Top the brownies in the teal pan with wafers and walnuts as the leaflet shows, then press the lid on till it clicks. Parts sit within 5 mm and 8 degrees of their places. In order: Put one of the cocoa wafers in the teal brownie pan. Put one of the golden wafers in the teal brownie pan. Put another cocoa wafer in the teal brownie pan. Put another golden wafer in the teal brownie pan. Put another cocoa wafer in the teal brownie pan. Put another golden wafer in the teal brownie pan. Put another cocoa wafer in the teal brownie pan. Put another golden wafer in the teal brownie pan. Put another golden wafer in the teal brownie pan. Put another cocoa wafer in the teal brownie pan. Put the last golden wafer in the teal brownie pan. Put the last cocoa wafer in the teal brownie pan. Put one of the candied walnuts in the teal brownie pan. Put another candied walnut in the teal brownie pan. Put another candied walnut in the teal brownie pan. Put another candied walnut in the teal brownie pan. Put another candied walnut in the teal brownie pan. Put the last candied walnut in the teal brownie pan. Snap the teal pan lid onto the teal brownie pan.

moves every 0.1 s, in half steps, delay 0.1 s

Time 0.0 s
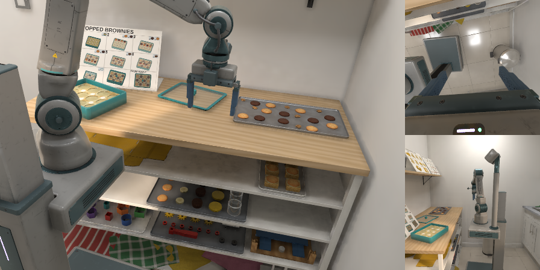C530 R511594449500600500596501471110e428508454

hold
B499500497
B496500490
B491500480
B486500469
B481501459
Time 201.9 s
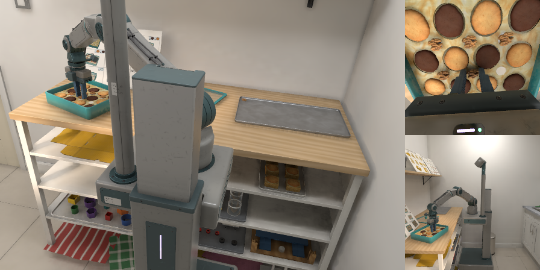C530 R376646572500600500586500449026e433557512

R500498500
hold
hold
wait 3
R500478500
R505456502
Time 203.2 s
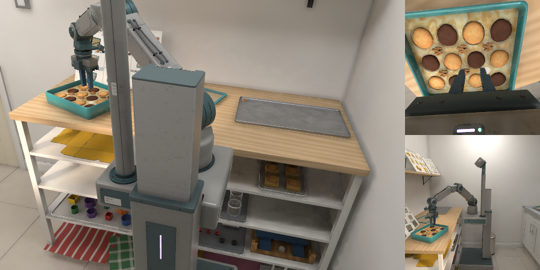C530 R386633573499600500586501449031e440546510

R634488525500520500500
R634492525500522500500
R635496527499524498500e550466499
R632500526499526498500e546474499
R631500524500528500500
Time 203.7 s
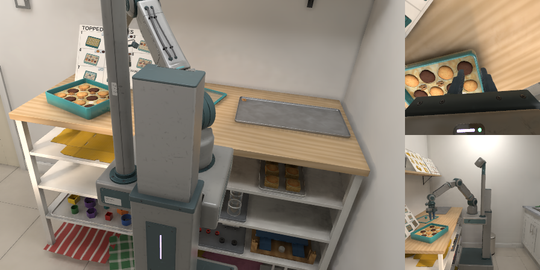C530 R424630581500600500574500433034e458533510

R634498525500528500500
R637498526499526498500
R634500525499526498500
R633500528502526499500
R634500525502526499500
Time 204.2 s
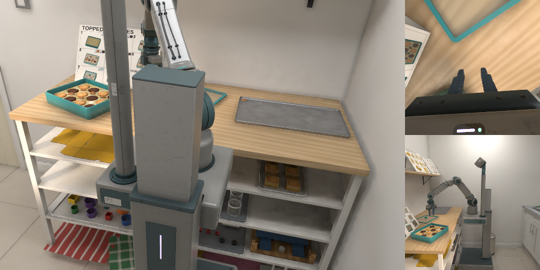C530 R457630587500600499556500417034e471529513

R634500525499526498500
R634500525499526498500
R635500527500528500500
R634500525500528500500
R634500525500526500500
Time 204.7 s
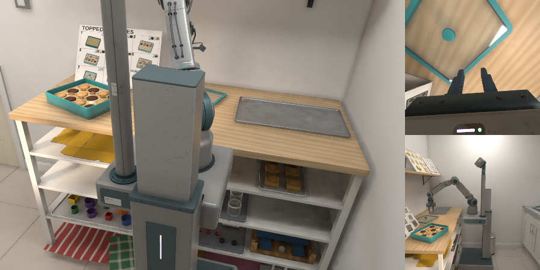C530 R488630593500600500537500407034e481530518

R634502525500526500500
R634502525500526500500
R634506525500526500500
R632510526501526497500
R631520525501526497500
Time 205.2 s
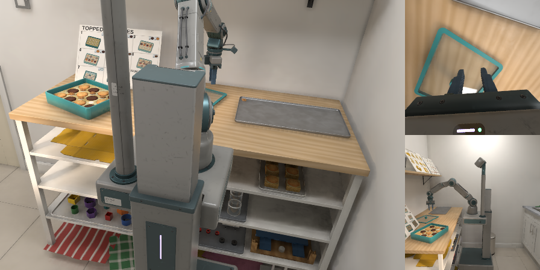C530 R522631600499600499515499401034e495536526

R628528524500526500500
R620540521500526500500
R607550518502522499500
R577558514502516499500
R549562509502512499500
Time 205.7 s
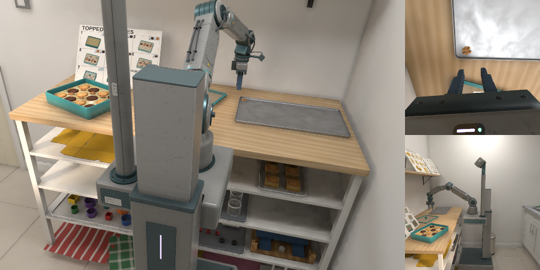C530 R555640606500600499491499400034e514553538

R524556505
R510542501
R503522501
hold
hold
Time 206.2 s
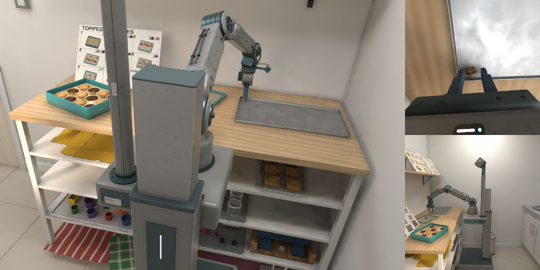C530 R560651607500600500487500401034e516558540

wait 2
R498504504
R496506505501500502500
R496512505
R498514501
R500514500
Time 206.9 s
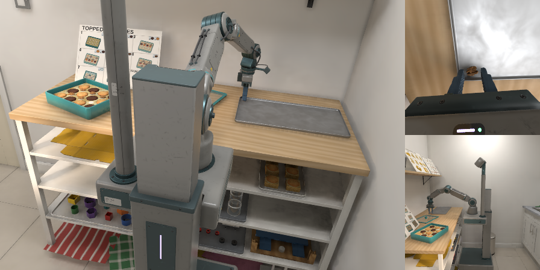C530 R559652608500600500487500401034e516559541

R500510500
hold
hold
R500498500500500500487
hold
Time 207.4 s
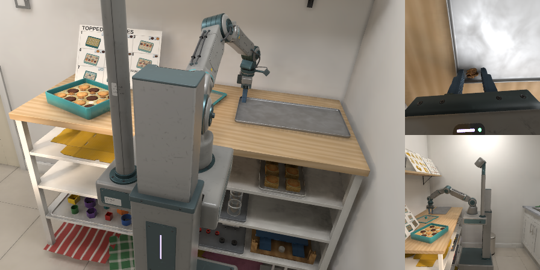C530 R559654608500600500487500401033e516560541

hold
R500500500
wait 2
R500484500
R497464499500498500500
R489442497500486500500e484470488
R475434493500474500500
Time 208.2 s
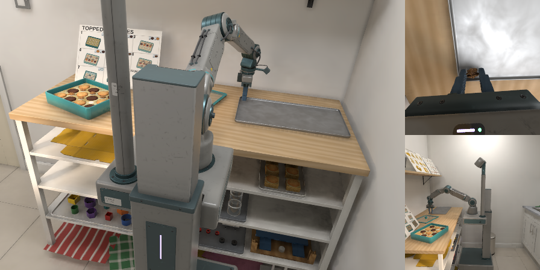C530 R559649608500600500488500401026e515557540

R449430487500458500500
R426436480497444499500
R406448475497432499500
R397462473498426501500
R395472472500422500500
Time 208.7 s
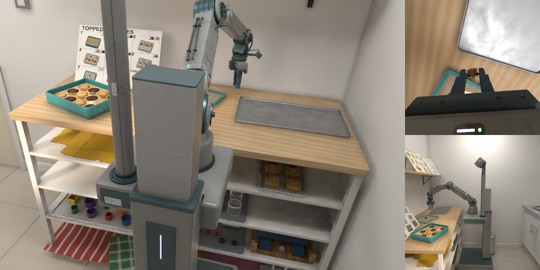C530 R545635604500600500527500404026e507544533

R392480472500422500500
R389488471498422501500
R389492471498422501500
R389494471498422501500
R389496471500422500500
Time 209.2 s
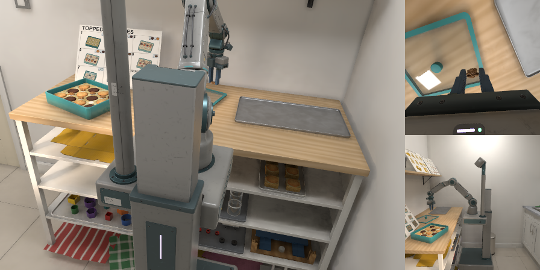C530 R515630596500600500586500449026e497530521

R389500471500424500500
R389500471498424501500
R391498470498422501500
R391500470500422500500
R390500468500422500500
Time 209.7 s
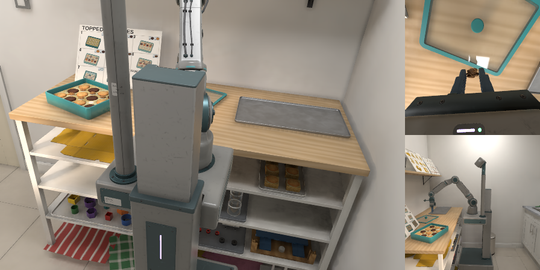C530 R487630589500600499599500516026e491525514

R388500469500422500500
R389500471499422503500
R389500471499424503500
R389500471500424500500
R389500471500422500500
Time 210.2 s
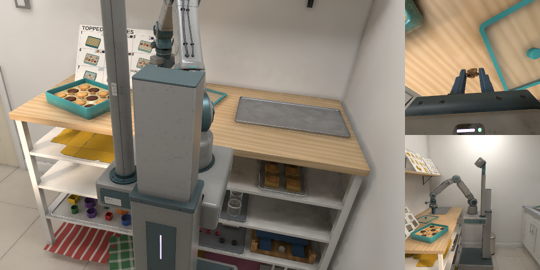C530 R462630582500600500571500571026e486525513

R389500471501422502500
R391500470499422503500
R390500468500422500500
R389500471500422500500
R388502469501424502500
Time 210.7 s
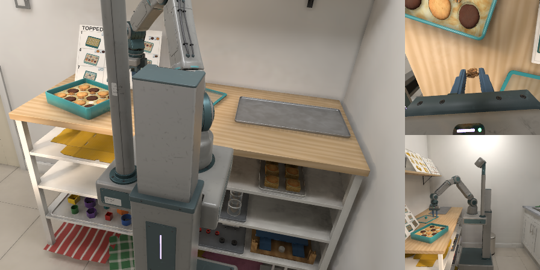C530 R431630573501600500502500600026e476528515

R391502470501424502500
R391506470501422502500
R394510471500422500500
R405514474500428500500e450536517
R415518477501438502500e452536513
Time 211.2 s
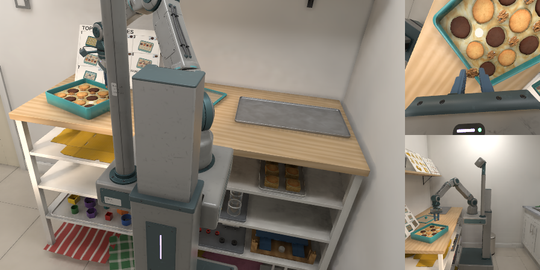C530 R403632566500600500438501579026e465537519

R432524481501450502500
R448528486501464502500
R470528492500480500500
R485526494
R496518498
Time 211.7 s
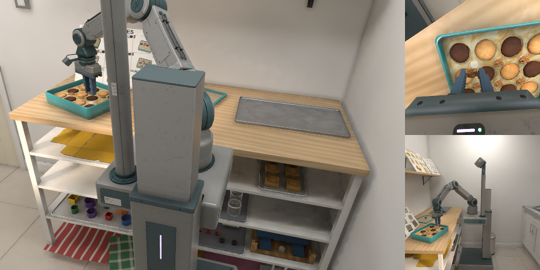C530 R390637562500600500416500554026e459543522

hold
hold
hold
R501502506
R500506509501498502500
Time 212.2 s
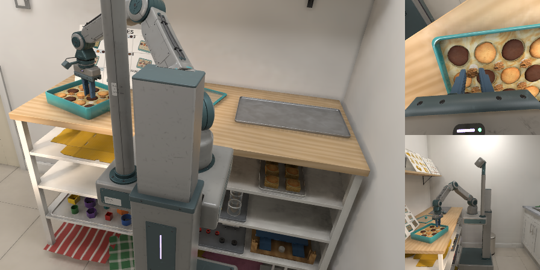C530 R389640562500600500416500554026e458544522

R502514508
R501520502
R500522500
R500522500
R502516499
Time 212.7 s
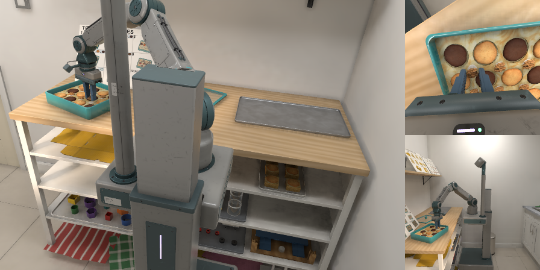C530 R389645563500600500415499553026e457546524

R502512499
hold
R500502500500500500515
R500500500500500500505
hold
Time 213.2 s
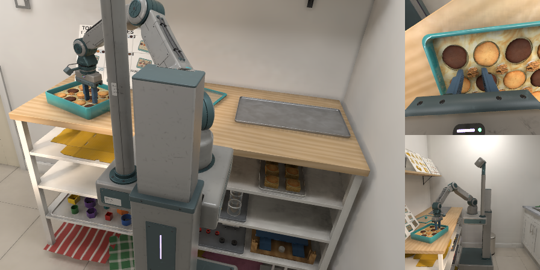C530 R389646563499600500415499553041e457547524

hold
hold
hold
R501476502
R506452503500502500500
R532438516500514500500
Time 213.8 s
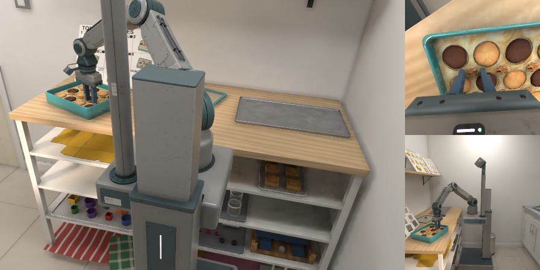C530 R389643563500600500415499553031e458545523

R565444530499528498524
R598460548499544498500
R618476555498558501500
R629488558500572500500
R630494559500578500500
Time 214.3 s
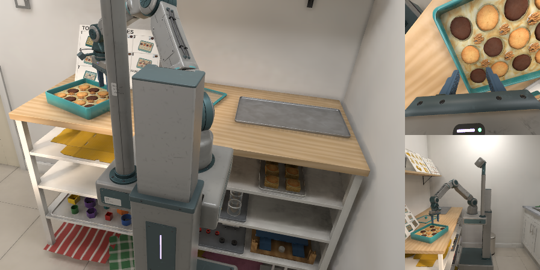C530 R410633573499600500439500579055e472536521

R628498559499582498500
R629500560499582498500
R630500559499582498500
R630500559500582500500
R630502559500582500500
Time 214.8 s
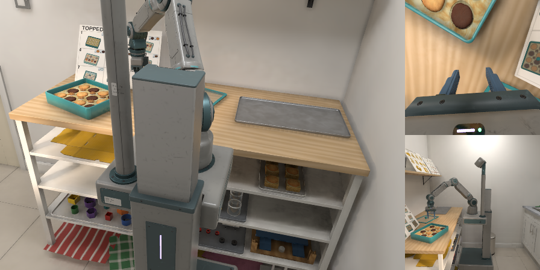C530 R443633588500600500507500600055e483533522

R630502559500582500500
R629504558499582498500
R628508559499580498500
R622514557500576500500
R616520551500568500500
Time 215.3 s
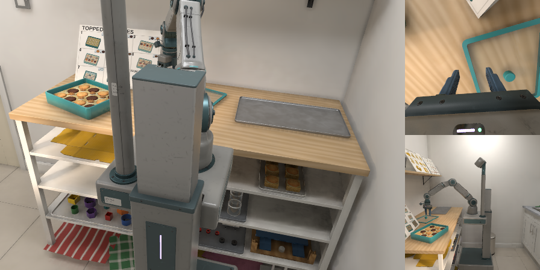C530 R476634603500600499571500570055e492537528

R597526542500552500500
R576534533502538499500
R547538522502520499500
R525536511
R506522503
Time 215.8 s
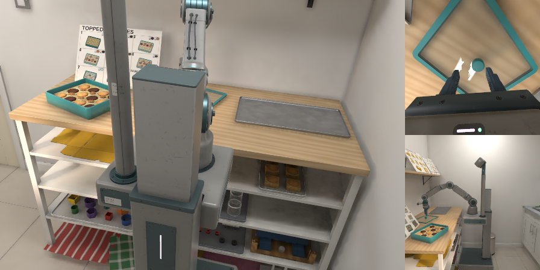C530 R495641612500600500591500541055e498545534

R502508499500500500500
hold
R500498500
R501500502
R505502504
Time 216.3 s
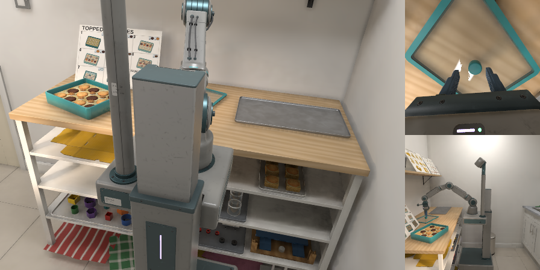C530 R496643612500600500591500540055e498546535

R508508507502500499500
R507520505
R503530501
R502534499
R500532500
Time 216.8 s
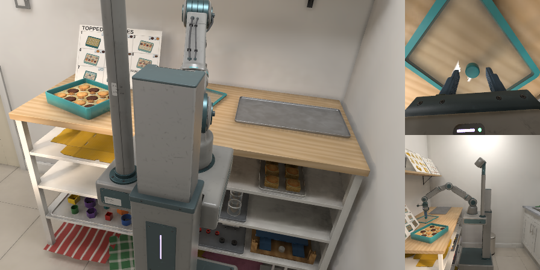C530 R497647613500600500591500540055e498547536

R500524500
R499516498
hold
hold
hold
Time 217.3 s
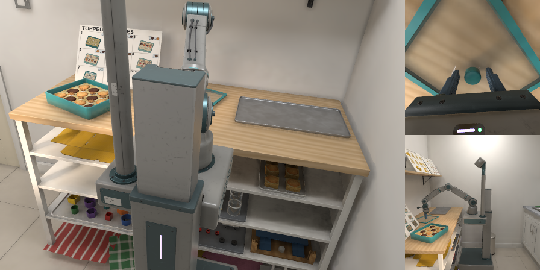C530 R497652613500600500591500540055e498550538

R500500500500500500460
R500500500500500500460
R500500500500500500460
hold
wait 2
R500478500
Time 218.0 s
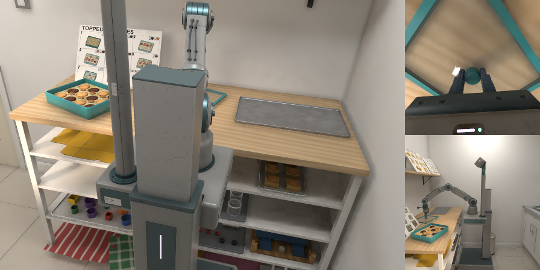C530 R497652613500600500591500540031e498550538

R500454500
R501424502
R496410498
R469414486
R438434468
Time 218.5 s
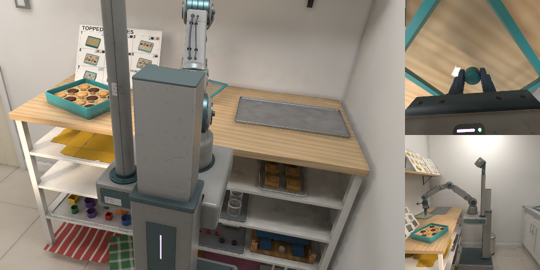C530 R497637613500600501591500540031e498544534

R419460450
R416476437
R419486426498502501500
R422490423
R425494421
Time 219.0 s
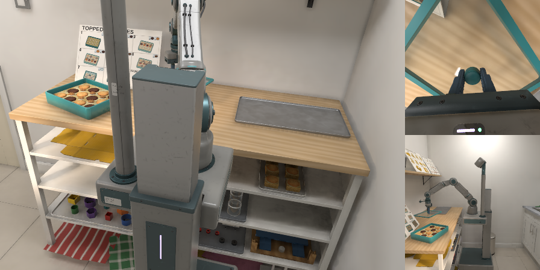C530 R477629598500600500592500540031e490532523

R426496418500502500500
R428496417
R425496416
R424496419498502501500
R421498421
